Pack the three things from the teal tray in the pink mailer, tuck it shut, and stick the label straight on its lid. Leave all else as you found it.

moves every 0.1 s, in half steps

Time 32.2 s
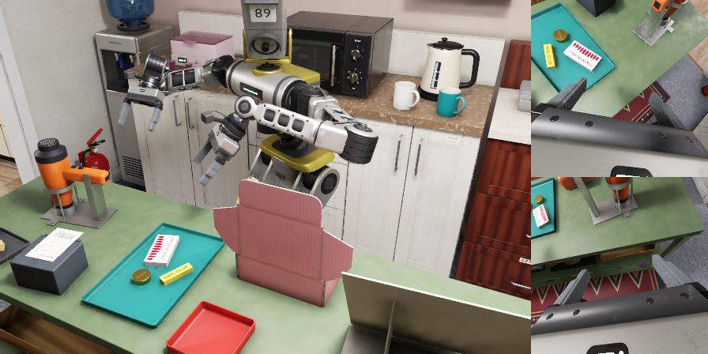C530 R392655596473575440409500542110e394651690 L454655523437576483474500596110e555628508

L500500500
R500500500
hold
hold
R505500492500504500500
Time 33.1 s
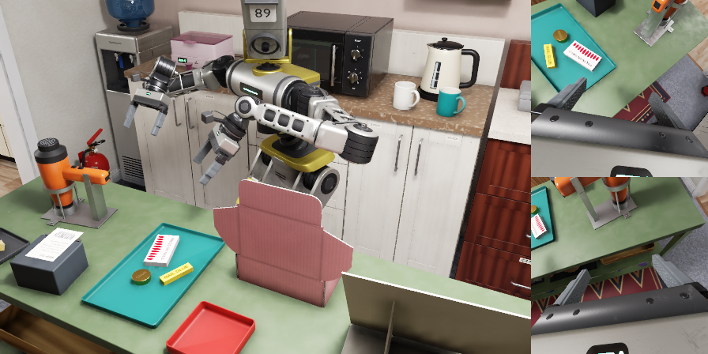C530 R398655588464575445416500554110e391652676 L454655523437576483474500596110e555628508

R540498451500526500500e486484403
R531500464500518500500e491474433
R518500479500512500500e495478461
R507500491
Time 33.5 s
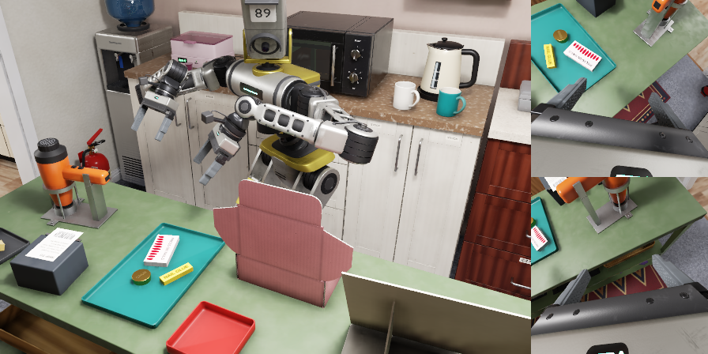C530 R404655582457575450424500564110e389649660 L454655523437576483474500596110e555628508

hold
hold
hold
B500500498
B502500491
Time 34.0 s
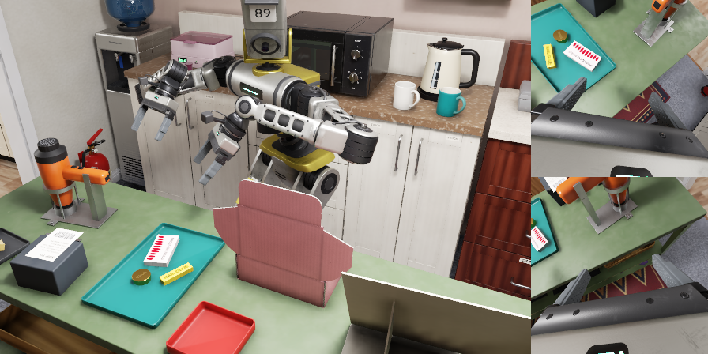C530 R404655582458575450424500564110e389648660 L453655523437576483474500597110e554628508

B504500481
B505500471
L498500500500502500500 B507500462
R500500502 B509500453
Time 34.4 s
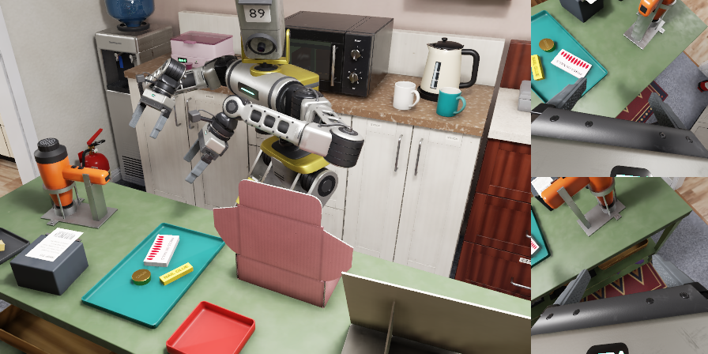C530 R399655589454575453429500570110e390648668 L443655526436576488482500598110e543628503

L498500500 B510499445
L498500502 B511499437
B513499431
B514499427
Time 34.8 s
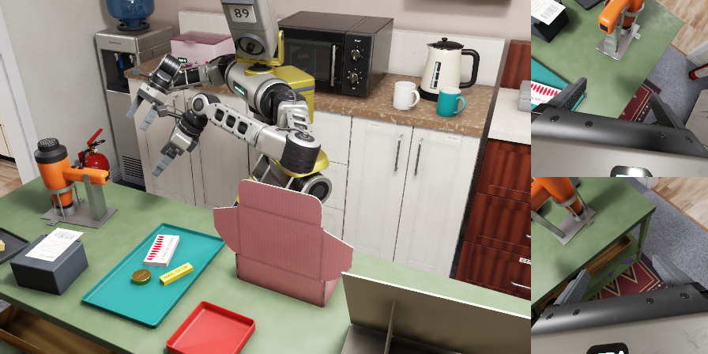C530 R389655607446575463443500582110e395648686 L421655537435576501501500600110e515628496

R500500500 B514499424
B514499421
B515499419
B515499419
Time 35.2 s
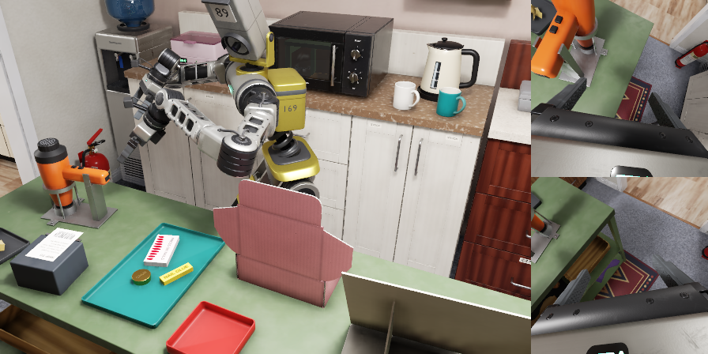C530 R382655632439575476464500593110e406648707 L396655556437576516524500597110e478628494

B514499420
B514499423
B514499427
B513499432
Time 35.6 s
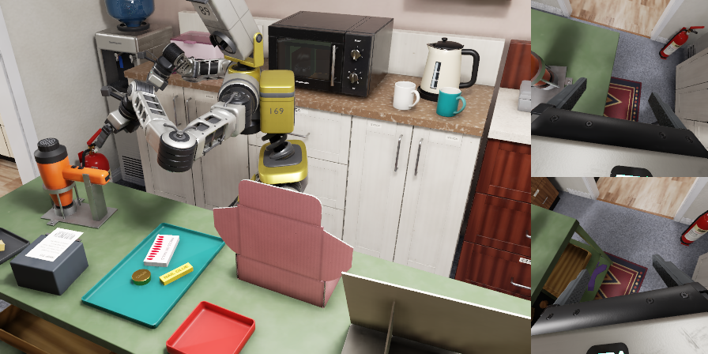C530 R380655657435575491487500599110e422648725 L377655581442576530546500589110e442628501

B511499438
B510499445
B508500452
B507500461
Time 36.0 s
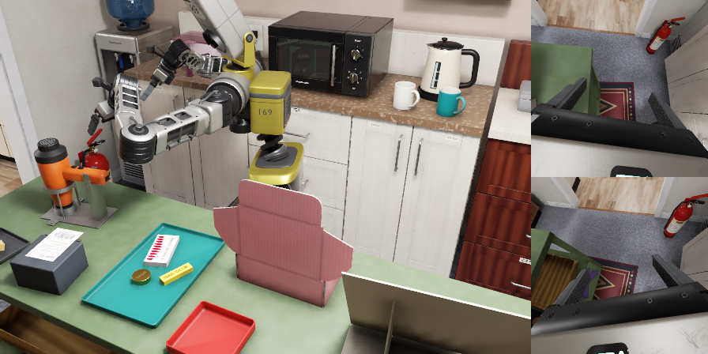C530 R383655676434575502504500600110e436648736 L367655601448576540561500579110e417628512

L502500498 B505500471
B504500481
R500500498 L500500498 B502500491
R498500498 B497500498
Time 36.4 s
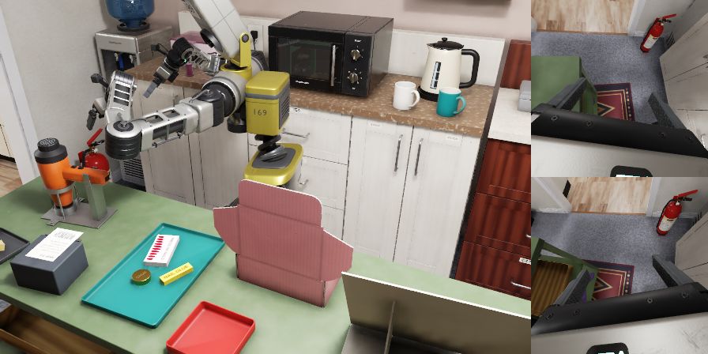C530 R385655683435575507510500599110e441648739 L364655609451576543566500575110e409628516

L500500498 B490500500
B480500500
B471500500
B462500500
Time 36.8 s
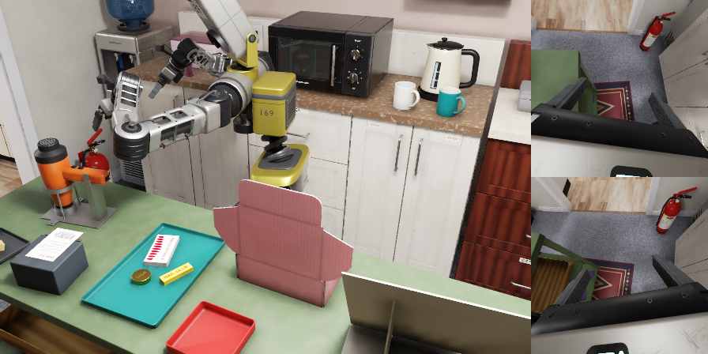C530 R392655680435575507510500600110e448648736 L371655606451576543566500575110e416628514

B455500500
B448500500
B442500500
B437500499
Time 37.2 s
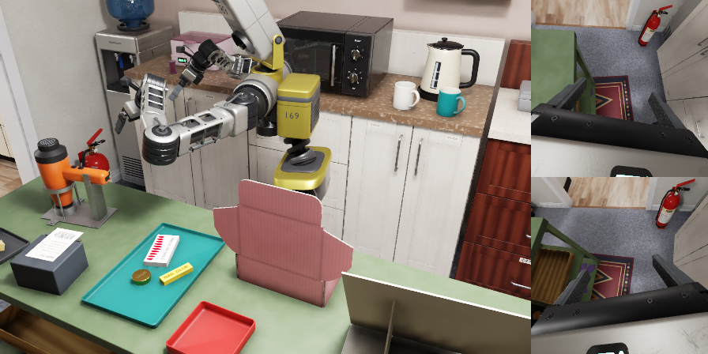C530 R413655674435575507510500600110e469648731 L392655600451576543566500575110e438628508

B434500499
B431500500
B430500500
B431500500
